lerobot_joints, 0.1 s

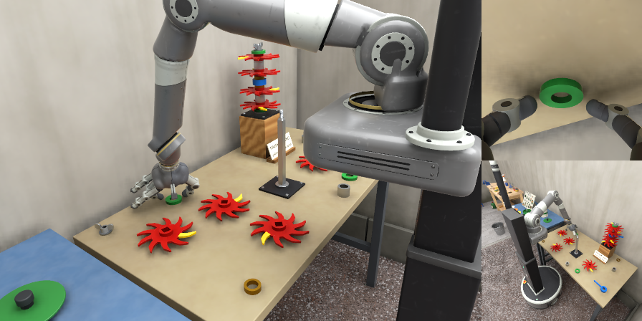R joints -21 69 -14 93 -83 14 47, 701 -1 23, 38 -32 -87, 69 72 4, 60, tips 0 -42 167, 30 125 157, 0 41 170, -30 125 157. Torso joints 882. Base. Camera -100 721 601, 53 -75 -41, -83 -56 -6
{"j1.pos": -20.9, "j2.pos": 68.9, "j3.pos": -14.4, "j4.pos": 92.9, "j5.pos": -83.4, "j6.pos": 13.5, "j7.pos": 46.6, "grip.pos": 39, "thumb_x.pos": 0.0, "thumb_y.pos": -42.5, "thumb_z.pos": 167.5, "index_x.pos": 30.3, "index_y.pos": 124.6, "index_z.pos": 156.7, "middle_x.pos": 0.0, "middle_y.pos": 40.8, "middle_z.pos": 169.9, "ring_x.pos": -30.3, "ring_y.pos": 124.6, "ring_z.pos": 156.7, "t1.pos": 882.1, "forward.pos": 0.0, "left.pos": 0.0, "turn_left.pos": 0.0}

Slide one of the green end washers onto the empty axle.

{"j1.pos": -21.1, "j2.pos": 69.6, "j3.pos": -14.7, "j4.pos": 92.3, "j5.pos": -83.6, "j6.pos": 13.2, "j7.pos": 47.3, "grip.pos": 34, "thumb_x.pos": 0.0, "thumb_y.pos": -37.5, "thumb_z.pos": 159.5, "index_x.pos": 30.3, "index_y.pos": 124.7, "index_z.pos": 156.6, "middle_x.pos": 0.0, "middle_y.pos": 35.8, "middle_z.pos": 162.9, "ring_x.pos": -30.3, "ring_y.pos": 124.7, "ring_z.pos": 156.6, "t1.pos": 882.0, "forward.pos": 0.0, "left.pos": 0.0, "turn_left.pos": 0.0}
